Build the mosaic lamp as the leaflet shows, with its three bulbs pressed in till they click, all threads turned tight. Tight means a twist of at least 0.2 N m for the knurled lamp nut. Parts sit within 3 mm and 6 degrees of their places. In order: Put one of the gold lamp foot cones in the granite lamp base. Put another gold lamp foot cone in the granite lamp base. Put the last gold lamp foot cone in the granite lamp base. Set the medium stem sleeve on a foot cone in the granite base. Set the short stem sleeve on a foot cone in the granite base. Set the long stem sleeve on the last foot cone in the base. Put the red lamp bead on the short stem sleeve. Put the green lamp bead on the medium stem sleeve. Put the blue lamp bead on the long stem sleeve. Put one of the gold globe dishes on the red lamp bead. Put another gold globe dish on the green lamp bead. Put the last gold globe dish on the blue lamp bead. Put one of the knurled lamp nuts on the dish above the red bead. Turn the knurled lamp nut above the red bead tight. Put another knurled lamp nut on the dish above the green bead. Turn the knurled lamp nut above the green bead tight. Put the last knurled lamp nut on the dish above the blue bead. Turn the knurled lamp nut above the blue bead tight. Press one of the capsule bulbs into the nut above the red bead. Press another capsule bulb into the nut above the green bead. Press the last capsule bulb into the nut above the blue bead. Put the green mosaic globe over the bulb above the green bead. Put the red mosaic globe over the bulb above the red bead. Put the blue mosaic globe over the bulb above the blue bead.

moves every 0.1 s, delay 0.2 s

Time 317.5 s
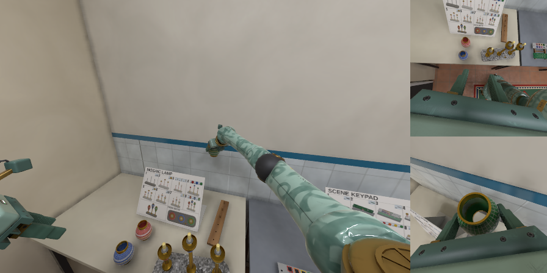C520 R513593447475569568594500534081e550560341 L413578307523587544589500454045e377560221 E464520

R500490500e495491499 L499491500e500491501
R501494500 L500495499
L500497499
hold
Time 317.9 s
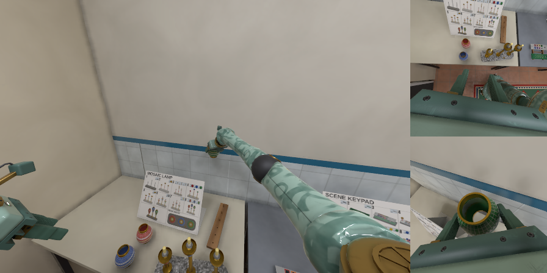C520 R512595448475569568594500534081e548561341 L413579308523587544589500454045e377561221 E464520

hold
hold
hold
R500491500
R501486498499501500500
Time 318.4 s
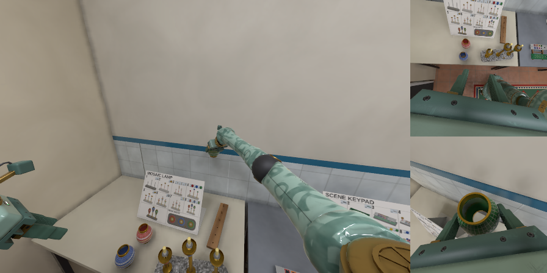C520 R512594448475569568594500534081e548561341 L413579308523587544589500454045e377561221 E464520

R503494491493505504500
R507507483488510509500
R511517474483515513500
R513522468479518514500
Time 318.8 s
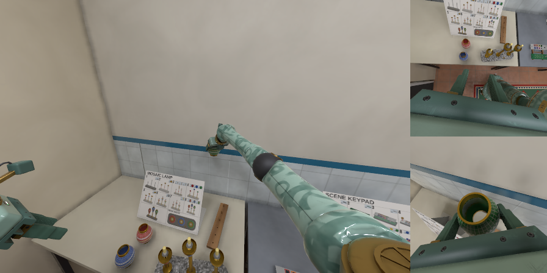C520 R514593445476573563596509526081e551560342 L413579308523587544589500454045e377561221 E464520

R515523464477521513500
R516523461476523511500
R517524459477524509500
R519523458478524507500
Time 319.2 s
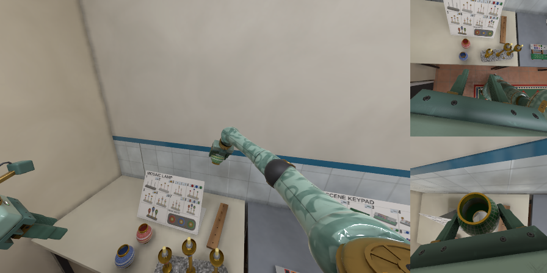C520 R520603430477586545595530490081e561565339 L413579308523587544589500454045e377561221 E464520

R521523457478526505500
R521522457479527503500
R521522457480528501500
R521520458481529500500
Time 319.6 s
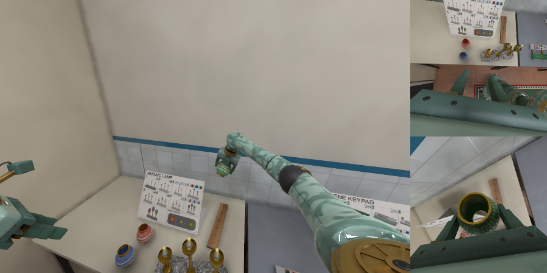C520 R528613413483595525580528447081e572568336 L413579308523587544589500454045e377561221 E464520

R521519458483530498500
R521519459484531497500
R520518461486531496500
R518517463487532496500
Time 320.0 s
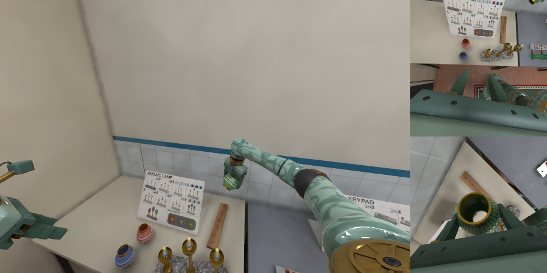C520 R536621396491599506550510414081e582569332 L413579308523587544589500454045e377561221 E464520

R516516465489532496500
R515516466490532495500
R513515468490532496500
R510514469491533496500
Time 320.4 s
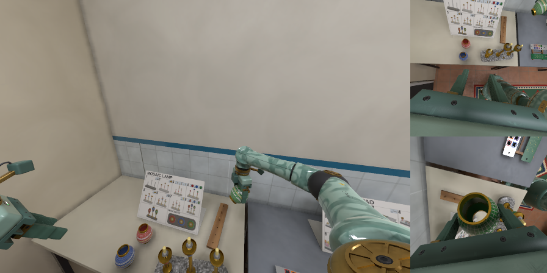C520 R543629381498600493505493400081e589567328 L413579308523587544589500454045e377561221 E464520

R508513471492533496500
R507512473492533496500
R505511475492533497500
R503510476493533497500
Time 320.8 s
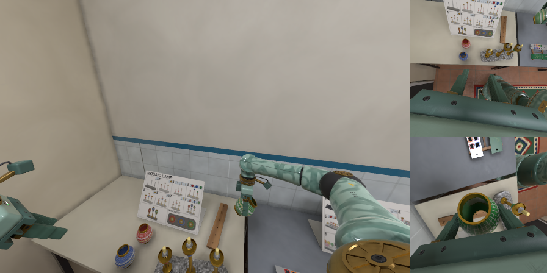C520 R547635369497598482457482411081e594565325 L413579308523587544589500454045e377561221 E464520

R502509477493533498500
R501507479492533498500
R500506481492532499500
R499505483492532499500
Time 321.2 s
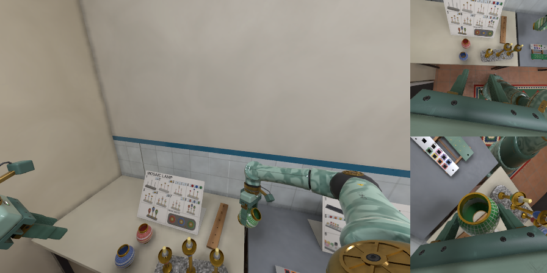C520 R548639360489596474420476445081e598563322 L413579308523587544589500454045e377561221 E464520

R498504484491533499500
R497502485490532499500
R497501486490532500500
R497500488490532501500
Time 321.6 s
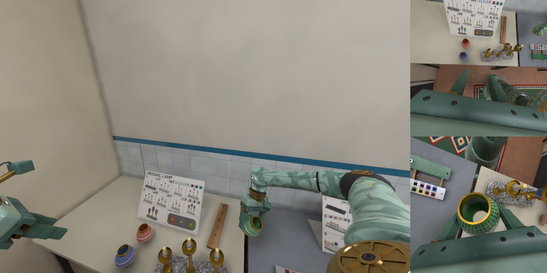C520 R547641353477592469404473491081e602560319 L413579308523587544589500454045e377561221 E464520

R496498489489531501500
R495496490488531501500
R495495493488531502500
R495494493487531502500
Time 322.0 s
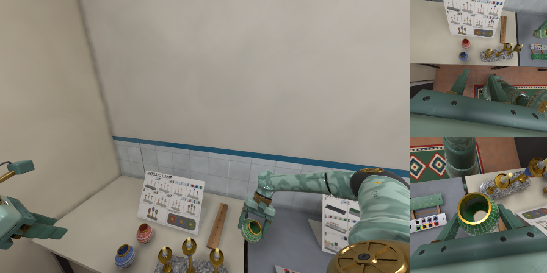C520 R545641349461587469412475540081e605557316 L413579308523587544589500454045e377561221 E464520

R495492495486530503500
R495490496485529504500
R495489497485528504500
R496489498485526504500
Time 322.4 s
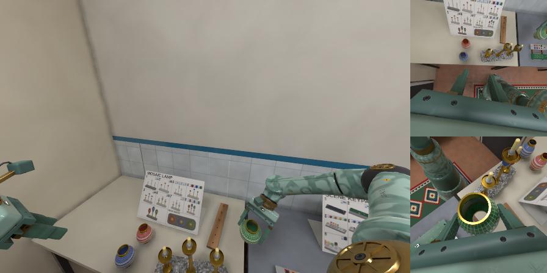C520 R542637346442577474445487583081e608552314 L413579308523587544589500454045e377561221 E464520

R497490499488521504500
R498492499491515504500e504497494 Le500499500
R498495499495508502500e503500496
R499497500498503501500e501501499
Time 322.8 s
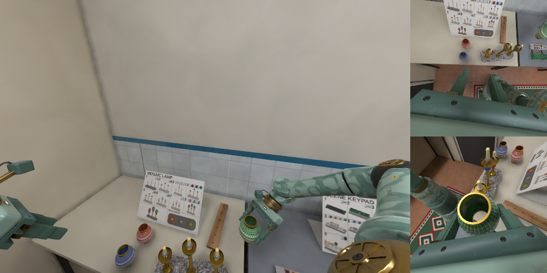C520 R541634346432570479469499595081e610549311 L413579308523587544589500454045e377561221 E464520

hold
hold
R488500497
R474501493
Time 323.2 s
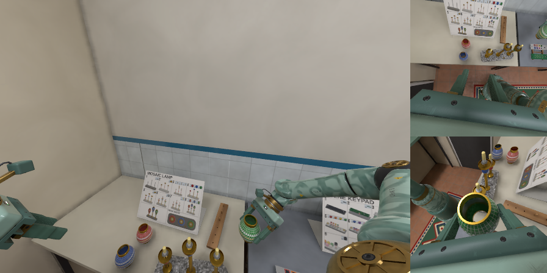C520 R541634346431569479472501596081e610549311 L413579308523587544589500454045e377561221 E464520

R465502490501500500500
R462502489
R461502489
R461502489
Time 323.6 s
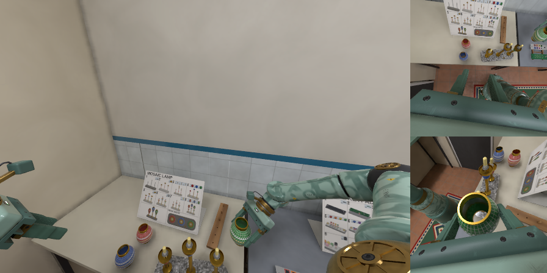C520 R528635343431570480472500596081e608553314 L413579308523587544589500454045e377561221 E464520

R461503489
R465507490
R478518493
R491528496e488515508
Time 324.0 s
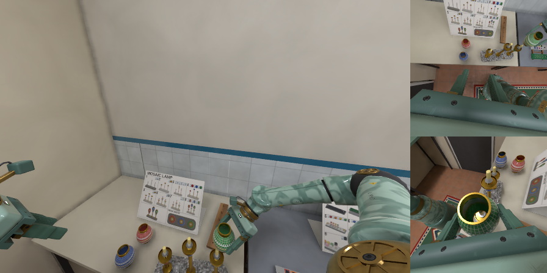C520 R512637338431570479472500596081e603561318 L413579308523587544589500454045e377561221 E464520

R499528499
R501521501
R502516499500500500500
R500511499
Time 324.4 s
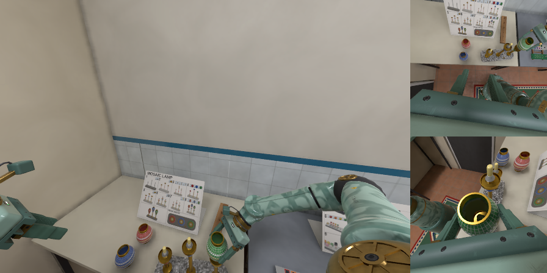C520 R509648338431570479472500596081e598567321 L413579308523587544589500454045e377561221 E464520

R500506499
hold
hold
R501501500500500499513
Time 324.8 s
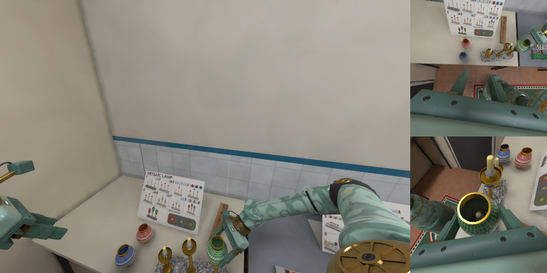C520 R509651338431569480471500596081e598569321 L413579308523587544589500454045e377561221 E464520

hold
hold
hold
hold
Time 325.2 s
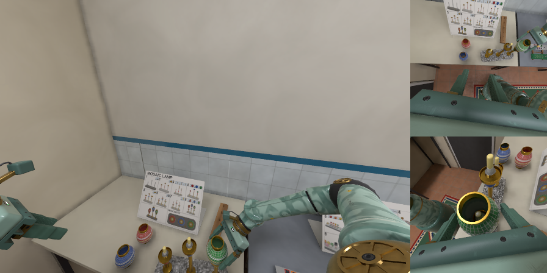C520 R509651338431570480472500596094e597569321 L413579308523587544589500454045e377561221 E464520

hold
R500489500
R500478500
R500472500
R499470499
R497469498500499500500
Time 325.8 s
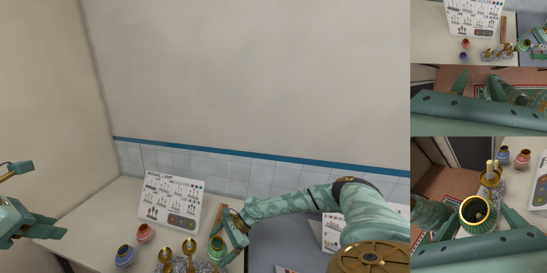C520 R509646338431570480471500596094e600564320 L413579308523587544589500454045e377561221 E464520

R493468496500498500500
R486467495500497499500
R481468494500497498500
R482473496501497498500
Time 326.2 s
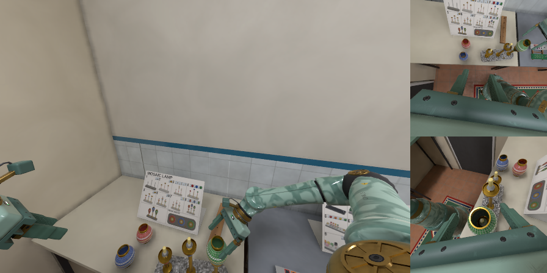C520 R507632337432570479470500595094e602560320 L413579308523587544589500454045e377561221 E464520

R486479497501498498500
R493488499
R498496499500500499500
hold
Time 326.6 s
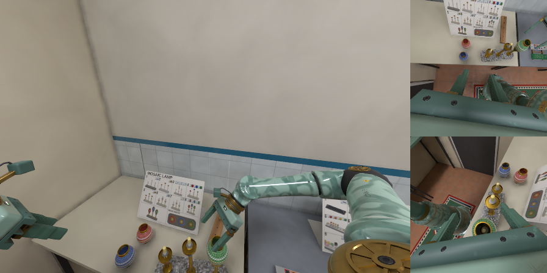C520 R500622335435573477467500594094e600559321 L413579308523587544589500454045e377561221 E464520

R500500500
hold
B501501495
B502503486
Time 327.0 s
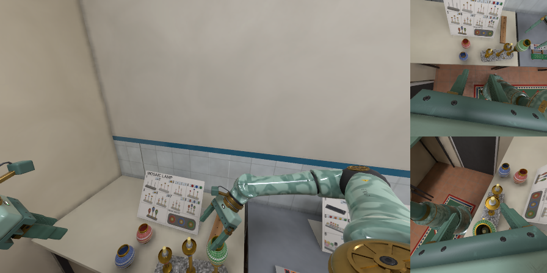C520 R500622335436573477467500594094e600559322 L413579308523587544589500454045e377561221 E464520

B502505475
B503506465
B505508455
B506510446
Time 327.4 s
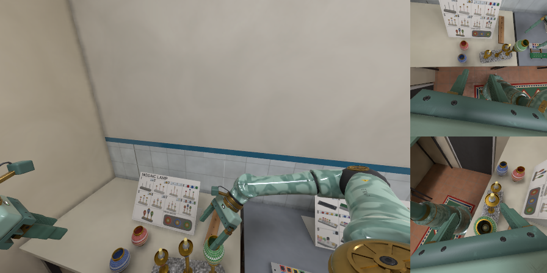C520 R500622335436573477467500594094e600559322 L413579308523587544589500454045e377561221 E464520

B507511438
B508512432
B508513427
B508513423
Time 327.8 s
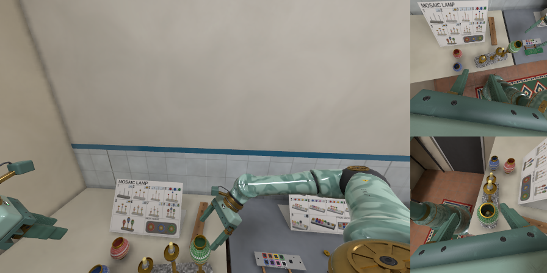C520 R500622335436573477467500594094e600559322 L413579308523587544589500454045e377561221 E464520

B509514419
B509514418
B509514419
B509514420
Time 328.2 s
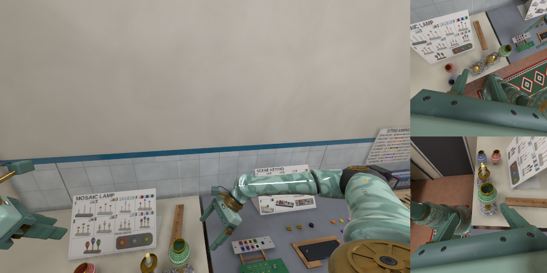C520 R500622335436573477467500594094e600559322 L413579308523587544589500454045e377561221 E464520

B509513424
B508513428
B507512434
B506510440
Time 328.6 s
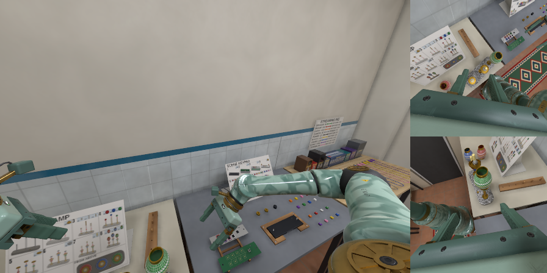C520 R500622335436573477467500594094e600559321 L413579308523587544589500454045e377561221 E464520

B506509449
B505508458
B503506468
B502504478
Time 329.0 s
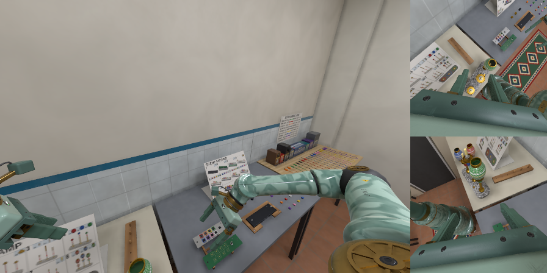C520 R500622335436573477467500594094e600559321 L413579308523587544589500454045e377561221 E464520

B501502489
hold
hold
hold
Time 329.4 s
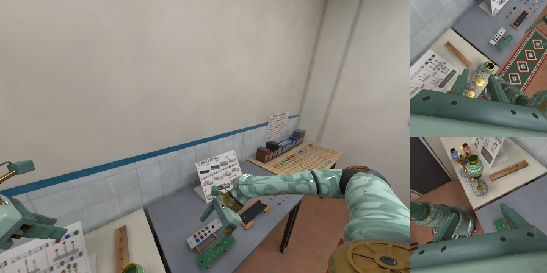C520 R500622335436573477467500594094e600559322 L413579308523587544589500454045e377561221 E464520

E502501
E518510
E546526
E581545
E612563
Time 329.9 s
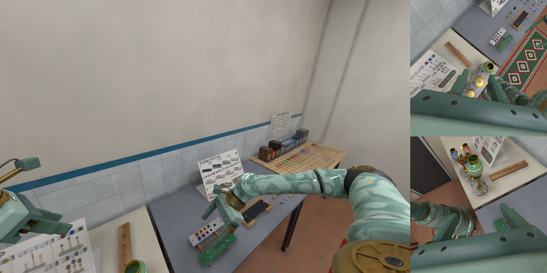C522 R507621335434573481473500596094e606558315 L418578313526587543586500448045e377560229 E468522

E635576
E646582
E644581
E628572
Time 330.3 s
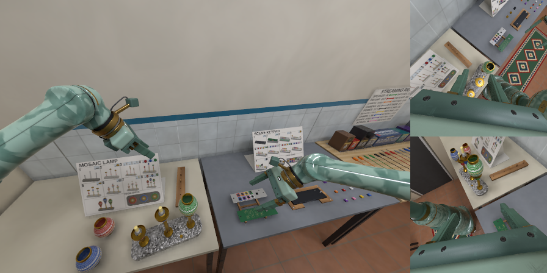C539 R560614319434573517525500597094e635552252 L472572344543587524549500413045e394554292 E498539

E602557
E566537
hold
hold
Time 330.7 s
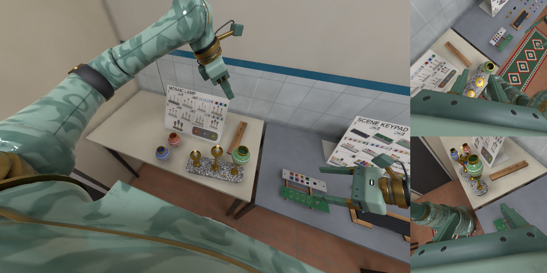C555 R594609284449573545567500575094e630547190 L528566347550587501503500400045e435548337 E525554

hold
hold
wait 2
L492509505500494501540
L483520511500489502540
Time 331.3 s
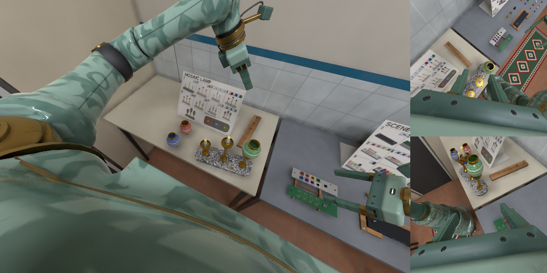C556 R597609280451573548570500571094e628546184 L534566346550587499498500400045e440548340 E528556

L476531515500487502540
L471537519500486502523
L468541520500486502500
L468542519499486502500
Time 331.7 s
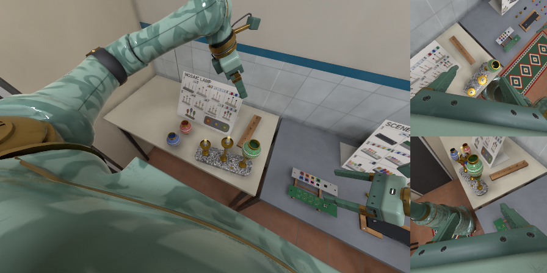C556 R597609280451573548570500571094e628546184 L526576351547588507514500401108e431553338 E528556

L468543519499486502500
L468542519500486502500
L467543519500485502500
L467543519499485502500
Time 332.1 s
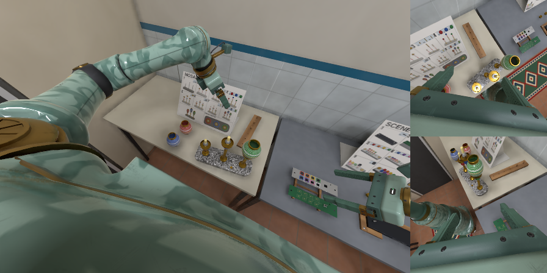C556 R597609280451573548570500571094e628546184 L513594360543589515534500406108e419560332 E528556

L467543518499485502500
L468543517499484502500
L468543517499483502500
L468544517499483502500
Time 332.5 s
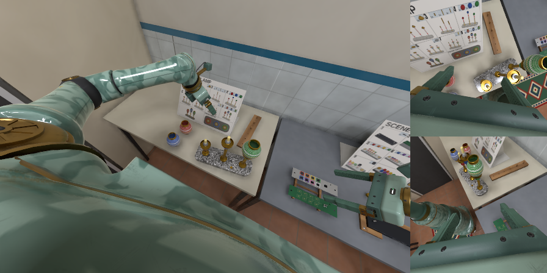C556 R597609280451573548570500571094e628546184 L499613368536591522554499416108e412565327 E528556

L468544518499483502500
L468543518499483502500
L468543518499483502500
L468543518499483501500
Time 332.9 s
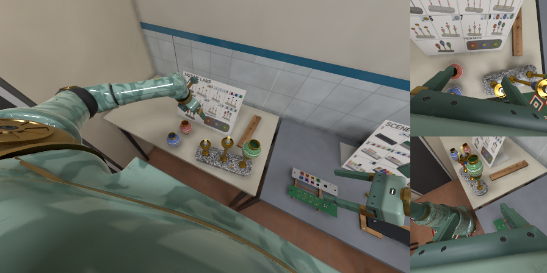C556 R597609280451573548570500571094e628546184 L486632376527592528574499432108e409569323 E528556

L470542517499485501500
L472539517499487501500
L477531515500490501500
L483523511500493501500
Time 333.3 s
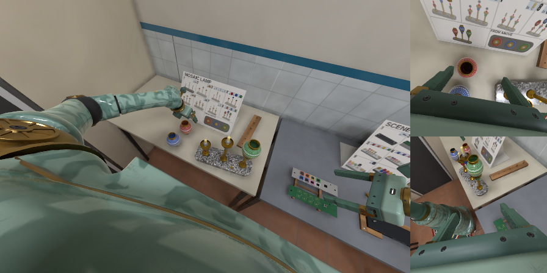C556 R597609280451573548570500571094e628546184 L473650384518593532587500451108e412575321 E528556

L492512505
L498503501
L500499500
hold
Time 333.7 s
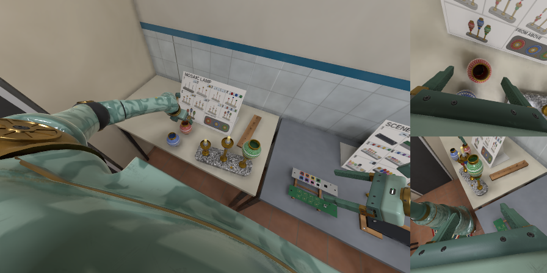C556 R597609280451573548570500571094e628546184 L467658388514593532591500459108e414577321 E528556

L501501500
L505506502
L509512504500500499500
L507517503
L503520501
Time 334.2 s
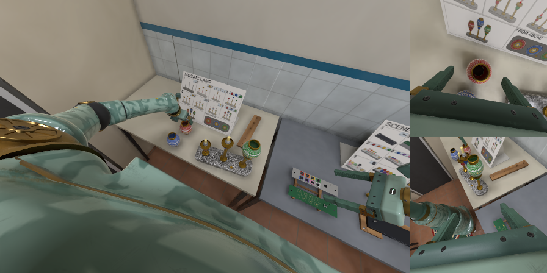C556 R597609280451573548570500571094e629546184 L468660388515593533591500459108e417579321 E528556

L500521500
L500522500
L500522500
L500522500
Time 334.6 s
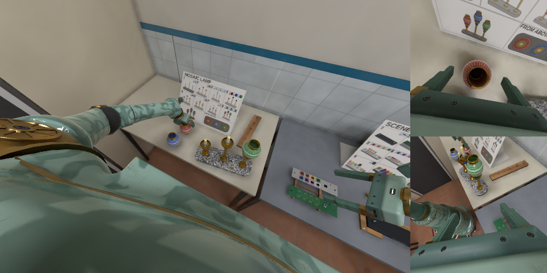C556 R597609280451573548570500571094e628546184 L470669389515593532591499459108e423583321 E528556

L499520500
L500516499
L500509499
hold
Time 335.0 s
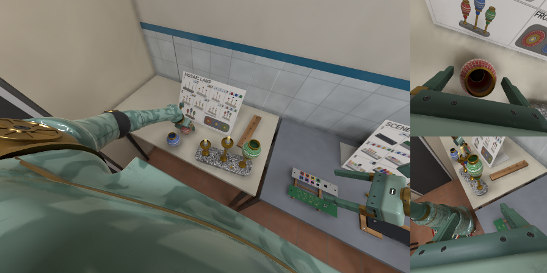C556 R597609280451573548570500571094e628546184 L469678389515593533591499459108e429587320 E528556

hold
hold
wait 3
L501500501
hold
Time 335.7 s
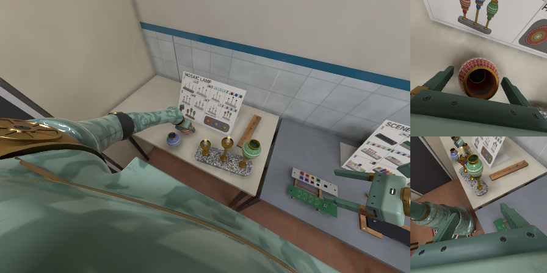C556 R597609280451573548570500571094e628546184 L470679389515593533591500459108e430588320 E528556

hold
hold
L500499499500500500460
L500499499500500500460
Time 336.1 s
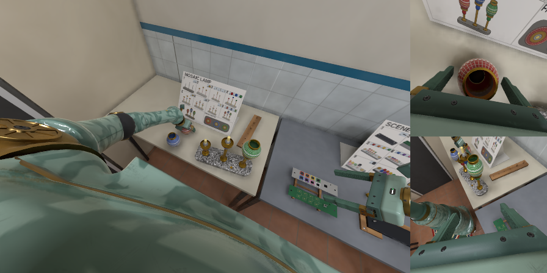C556 R597609280451573548570500571094e628546184 L470679390515593533591500459108e430588320 E528556

L500500500500500500460
L500500500500500500460
L500499500500500500490
L500491499500501500490
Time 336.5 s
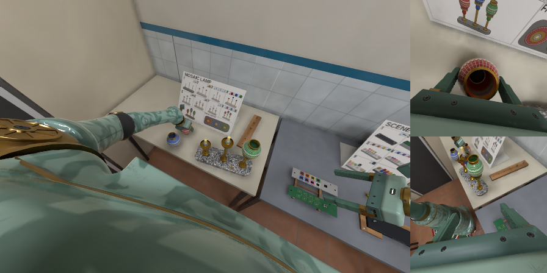C556 R597609280451573548570500571094e628546184 L470679390515593533591499459082e430588320 E528556

L501481498500502500490
L505472490500507500500
L509467481500512500500
L511465472500515500500
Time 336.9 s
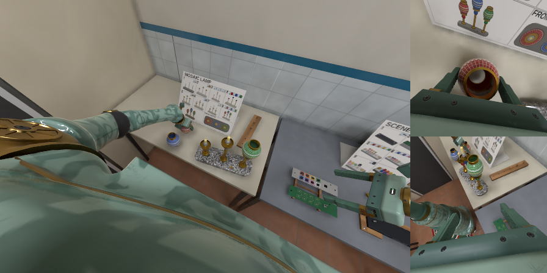C556 R597609280451573548570500571094e628546184 L471673388517593532589500455082e424585320 E528556

L513465466500517500500
L514466463500518500500
L514467462499518500500
L514468461499518500500
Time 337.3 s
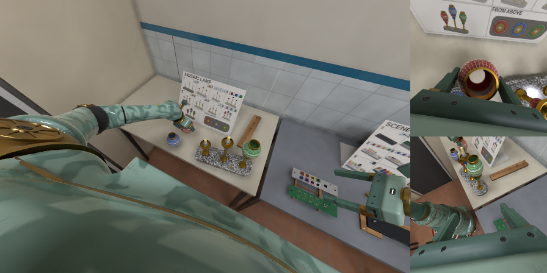C556 R597609280451573548570500571094e628546184 L476658374523593528576501435082e410577319 E528556

L514468461499519500500
L514468460499520499500
L514469460499520499500
L514471461499518500500
